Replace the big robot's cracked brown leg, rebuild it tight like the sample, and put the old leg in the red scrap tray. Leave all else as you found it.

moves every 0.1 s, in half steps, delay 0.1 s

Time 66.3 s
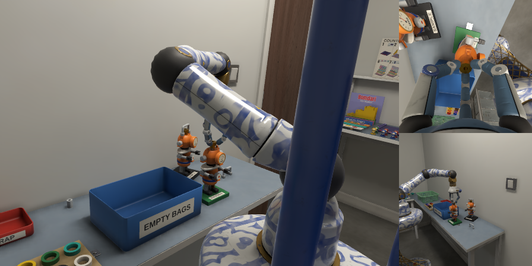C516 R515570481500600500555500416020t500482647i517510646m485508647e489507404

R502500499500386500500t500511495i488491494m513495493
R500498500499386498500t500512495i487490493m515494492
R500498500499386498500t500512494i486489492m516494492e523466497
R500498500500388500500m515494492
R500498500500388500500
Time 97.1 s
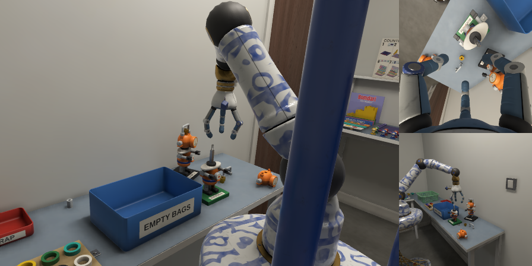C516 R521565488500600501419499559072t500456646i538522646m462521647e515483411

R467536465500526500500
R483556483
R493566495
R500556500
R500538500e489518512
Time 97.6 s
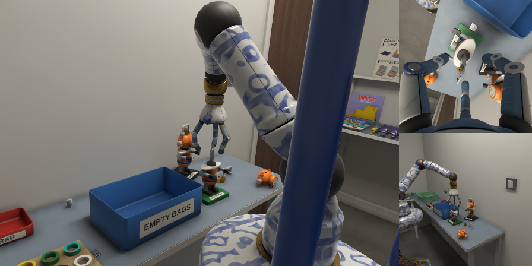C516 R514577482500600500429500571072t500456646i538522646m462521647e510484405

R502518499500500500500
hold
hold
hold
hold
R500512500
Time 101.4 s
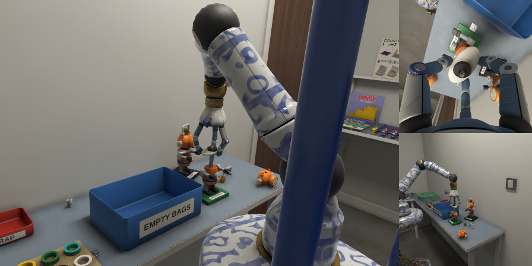C516 R514578482500600500429500571053t500464647i529518646m471517646e509485406

R500466500
R500456500500502500500
R502458506500504500500i497495499
R504468515500506500500
R511478532498512501500
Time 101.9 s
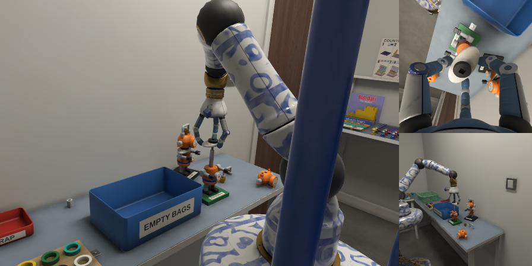C516 R514569482500600500430500571053t500464647i529517646m471517646e511483404

R515486547497518500500
R521508561499522498500
R522530562500522500500e493550562
R526554561500524500500
R529570559500526500500m503496500
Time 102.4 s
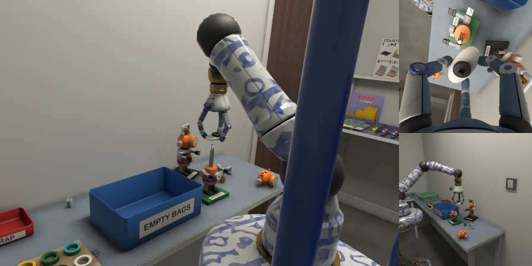C516 R518569495500600499442501581053t500464647i530517646m471517646e511490416

R531582555500526500500
R530584550502526499500
R528584547502524499500
R526580546503522500500
R523568538503520500500e511558542
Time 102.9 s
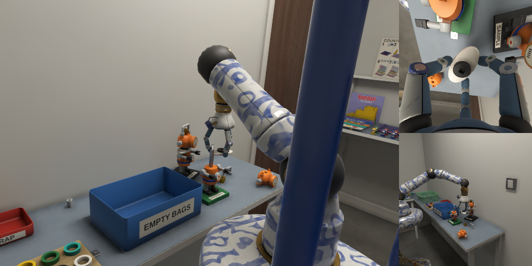C516 R526589509501600497462503592053t500464647i530517646m471517647e513507432

R518552529500516500500
R511536520500510500500
R508522514503506500500
hold
R501502502
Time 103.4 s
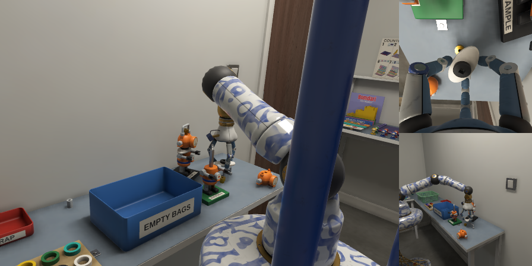C516 R530602516500600497474503597053t500464647i530517646m471517647e516518440

hold
R500500500
hold
R498504494
R498510488
R496520480503500500500
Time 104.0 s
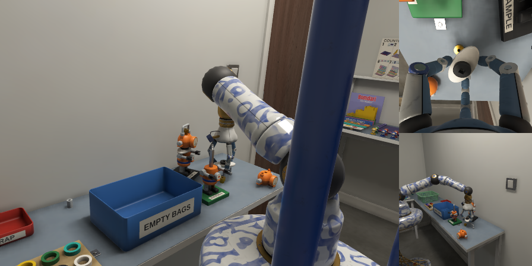C516 R530603516500600498474502597053t500464647i530517646m471517647e515518440

R494526474
R495534478503500500500
R497536487
R501528494
R500518497
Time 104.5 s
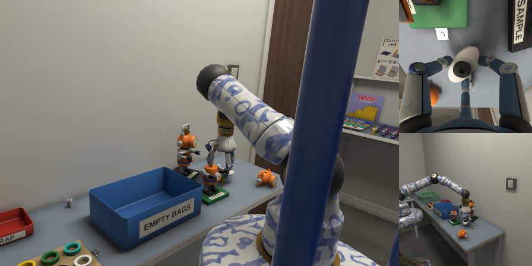C516 R529610511500600500474500597053t500464647i530517646m471517647e512517437

R502512499
R500510500t500504499i498497499m502497499
Rt500501500i499499500m501499500
Rt500499500i501500500m499500500
Rt500499500i501501500m499501500
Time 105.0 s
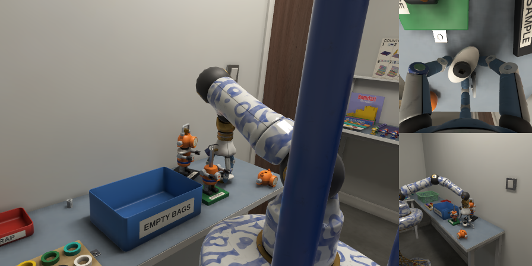C516 R529614511500600500474500597054t500463647i530517646m471517647e512518438

Rt500498500i502501500m498501500
Rt500498500i503501500m497501500
Rt500495500i506503500m494503500
Rt500495500i507504500m493504500
hold
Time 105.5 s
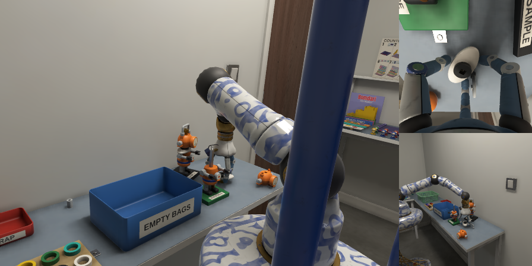C516 R529614511500600500474500597061t500460647i533518647m467518647e512518438

Ri503502500
hold
hold
R500488500
R500472500
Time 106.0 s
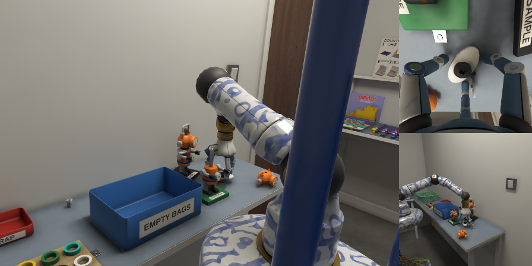C516 R529614511500600500474500597071t500456647i538521646m462521647e512518438

R500454497e497480490
R498440494499496498500t500503500i497499500m503499500e495472484
R491424482496486498500t500502500i498499500e493460475
R482416468495478497500t500505499i494497499m507496498
R476412455493474495500t500503500i497499500m503499500
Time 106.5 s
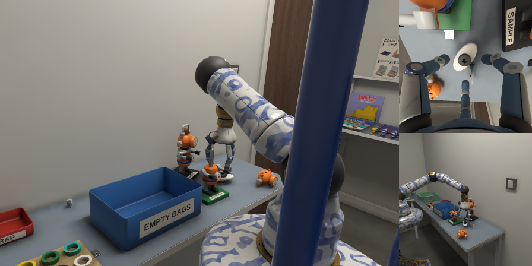C516 R528599508501600499468501595067t500458647i536521646m464521647e511512434

R470414444493472495500t500504499i496498499m504497499
R468416438492470496500t500501500i500500501m499500500
R467418434492470496500e488446438
R466422435491470495500
R466430435491472495500
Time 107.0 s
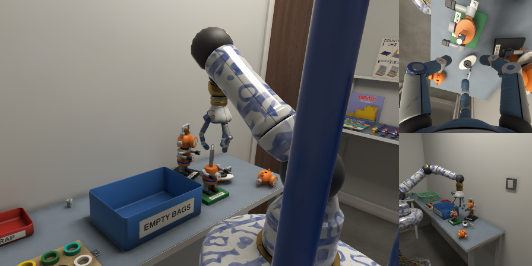C516 R521579495505600495447506585061t500462646i533519647m467519646e508496419

R472450446489474496500
R479472458490476498500
R486508476493484498500
R493536488
R499558498
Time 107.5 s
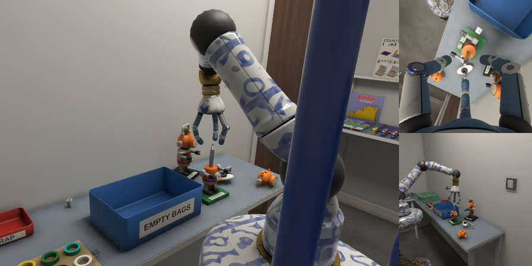C516 R515570482510599490430514570061t500462646i534520647m466519646e508488408

R500566500e482526512
R500556500
R500538500
R501518502
hold
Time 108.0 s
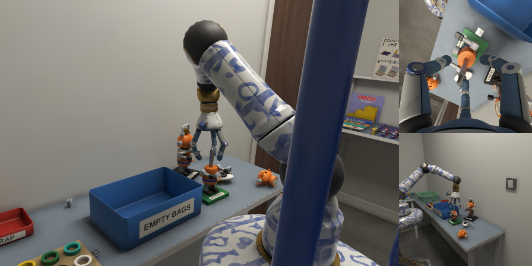C516 R515583482510599490430514570061t500462646i534520647m466519646e504493411

hold
hold
R500510497
R500524497
R500536500500498500500
R501542502t500502501i497498500m502499501
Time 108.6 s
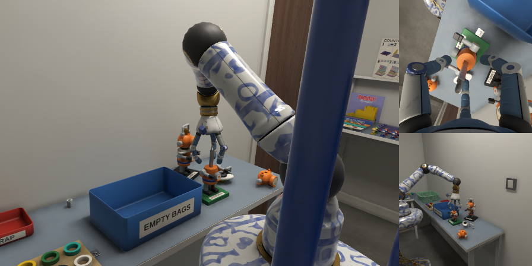C516 R515587481510599490430514570061t500462646i534520647m466519646e504494412

R500534500t500504501i495497500m504498501
R500522500t500505500
R500510500t500502500i498499500m501500500
R500504500t500506498i494496498m506497498
Rt500502500i499499500m502499500
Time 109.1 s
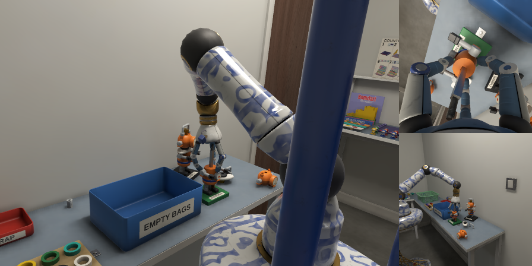C516 R515593482510599490430514570053t500466647i529517647m470517647e503497414

Rt500504499i496498499m505497499
Rt500505499i493496498m507496498
Rt500508497i490494496m510494496
Ri491495497m508495497
Rt500509497i491495497m509495497
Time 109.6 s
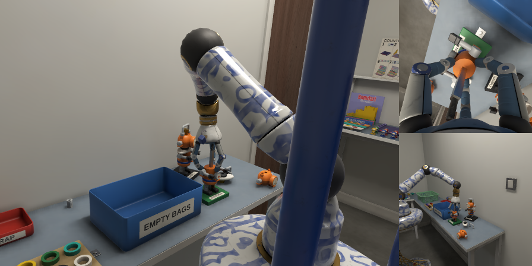C516 R515593482510599490430514570043t500469646i525514645m475514645e503497414

Rt500509498
hold
R500498500t500510498i490493497m510494497
R500492500t500510497i489493496m511493496
R500484500
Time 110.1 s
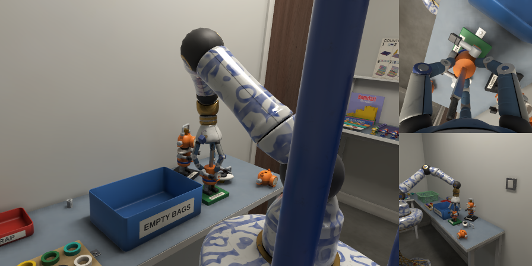C516 R515593482510599490430514570042t500470646i524514646m475514646e503497414

R500472500t500511496i488492495e500492490
R500458500e503486487
R500440500e509480485
R500430500
R500430500
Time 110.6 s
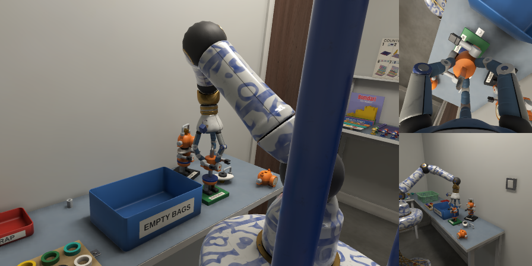C516 R515583482510599490430514570042t500470646i524514646m475514646e504494411

R498438501
R498454501
R500472500
R500486500
hold
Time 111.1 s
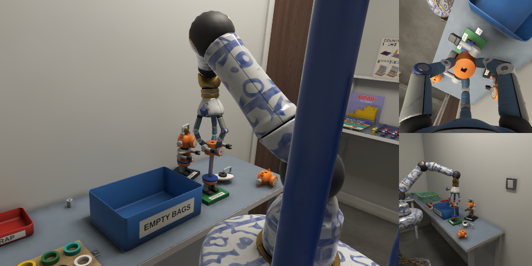C516 R515570482510599490430514570042t500470646i524514646m475514646e507489409

hold
hold
R500488500
R500474500
R501458502
R504450502e506490495
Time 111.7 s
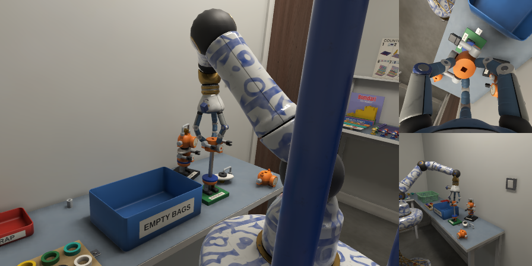C516 R514567481510599490430514570041t500470646i524514646m475514646e508488408

R521456506
R538472513
R558500520
R567530523
R566558524
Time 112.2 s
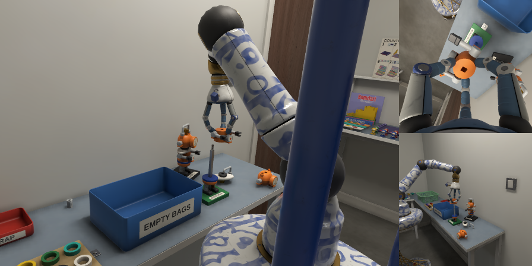C516 R523561485510599490430514570041t500470646i524514646m475514646e511486410

R561576528e502532544
R552588530
R547594529
R544594529
R541594529
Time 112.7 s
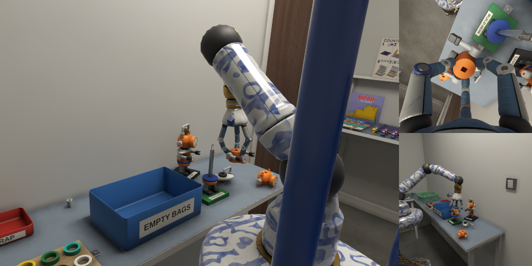C516 R538583492510599490430514570041t500470646i524514646m475514646e513494422

R537594530i489491495m510492496e507556551
R531592526e506558546
R522578518e506548536
R513562510
R505542503
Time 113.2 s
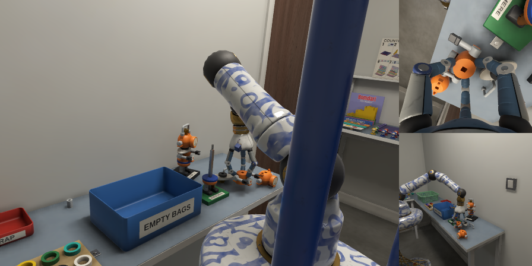C516 R546606499509599490430514570041t500470646i524514646m475514646e516508435

R501528502
R500516500
R500510500t500508497i492494497m508494497
Rt500503499i497498499m503498499
Rt500499500i500501500m500501500
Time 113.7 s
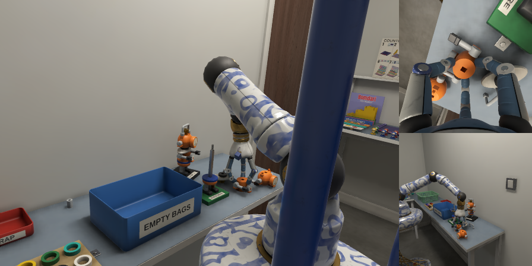C516 R546612499509599490430513570042t500469646i524514646m475514646e516512437

Ri501501500m499501500
Rt500499500i502501500m498501500
Rt500498500i502501500m498501500
Rt500495500i506504500m495503500
Rt500493500i507504501m494504501
R500500500t500495500
hold
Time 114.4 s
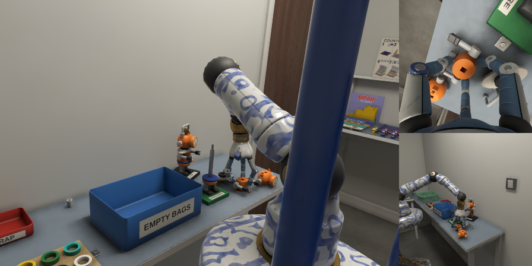C516 R546612499509599490430514570055t500463647i530517646m470517646e516512437

Ri502501500m498501500
hold
hold
R500486500
R499472498
R497456493504496505500
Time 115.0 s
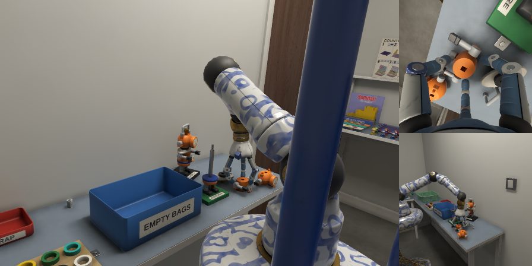C516 R546610499510599490430514570062t500461647i534519647m466519647e516511437

R496446485508490509500t500497500i502501500m498502500
R488440469517480517500t500492500i507504500m493504500e513416449
R480444452524470524500t500487500i512507500m488507500e526398430
R468450441530466527500t500483500i515509500m485509500e543392419
R461456439530466527500t500482500i516509500m484509500e556400416
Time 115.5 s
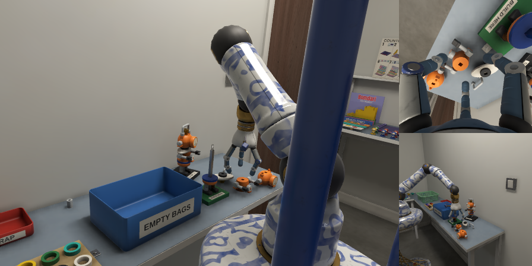C516 R543597492496600506418493558081t500451647i542524647m458524647e520493426

R451464442532466523500t500486500i513508500m487507500
R445474447533466522500
R447486460531470519500
R456500477527474514500
R466524496518484509500
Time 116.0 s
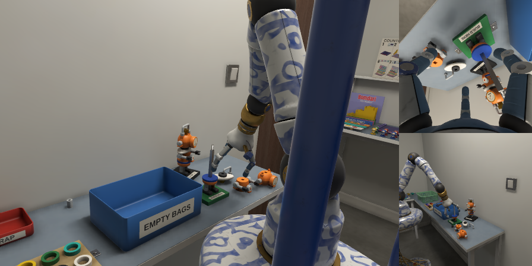C516 R529589480471591529411464526115t500435647i557533647m444532647e536473408

R475542510509492505500
R481544515e481526541
R487532513
R492516506
hold
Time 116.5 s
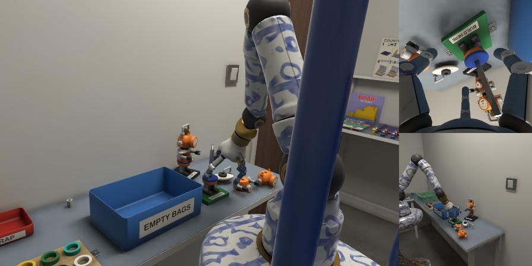C516 R523598482467588533411459519115t500434647i557533647m443532647e536476414

hold
hold
R498506504
R496514508
R492522512
R490526513500502500500
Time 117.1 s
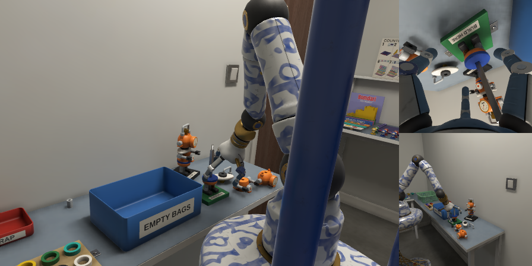C516 R523599483466588534411459519115t500434647i557533647m443532647e535478416

R492522512
R495518509
R497510505
hold
hold
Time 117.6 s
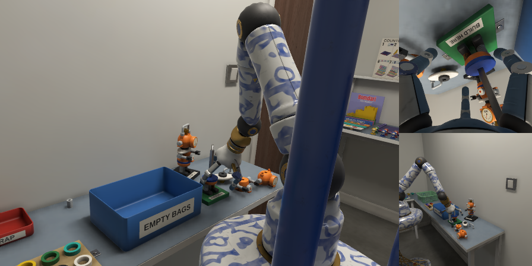C516 R521605486467588534411459519115t500434647i557533647m443532647e533482420

Rt500506500i499499500m502499500
Rt500508500i497498500m504498500
hold
Rt500502500i497498500m504498500
Ri497498500m504498500
Ri497498500m504498500
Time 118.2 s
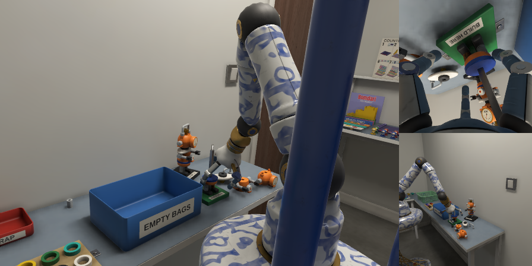C516 R521605486467588534411459519105t500442647i554531647m447531647e533482420

Rt500501500i497498500m504498500
Rt500502500i496498500m504498500
Rt500503500i501500500m504498500
Rt500503500m504498500
Rt500503500m504497500
Rm504497500
Rt500502500m504497500
Rt500502500m504498500
Rt500502500m504498500
Rt500502500m504498500
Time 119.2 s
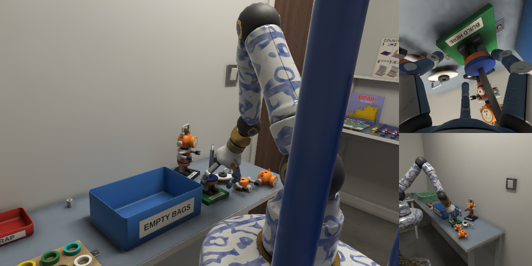C516 R521605486467588534411459519092t500447647i553530647m459524647e533482420

Rt500503500m504498500
Rt500504500m504497500
Rt500504500m504497500
Rt500505500m505497500
Rt500505500m505498500
Rt500505500m505498500
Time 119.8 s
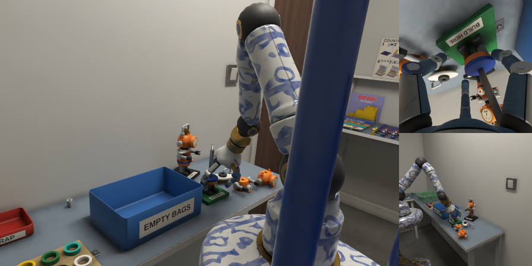C516 R521605486467588534411459519082t500453647i553530647m466519647e533482420

Rt500505500m505497500
Rt500505500m505497500
Rt500505500m505497500
Rt500505500m505497500
Rt500505500m505497500
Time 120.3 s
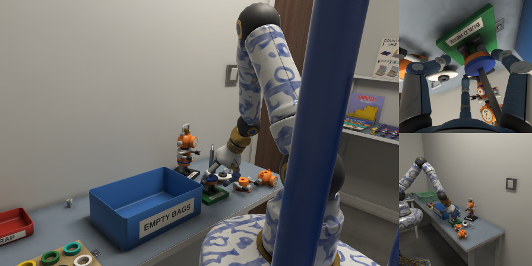C516 R521605486467588534411459519072t500461647i553530647m473516647e533482420

Rt500506500m505497500
Rt500506500m505497500
Rt500505500m505497500
Rt500505500m505497500
Rt500505500m505497500
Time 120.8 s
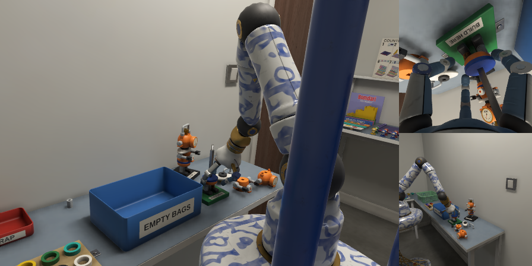C516 R521605486467588534411459519061t500469647i553530647m480512647e533482420

Rt500505500m505497500
Rt500505500m505497500
Rt500505500m505497500
Rt500505500m505497500
Rt500505500m505497500
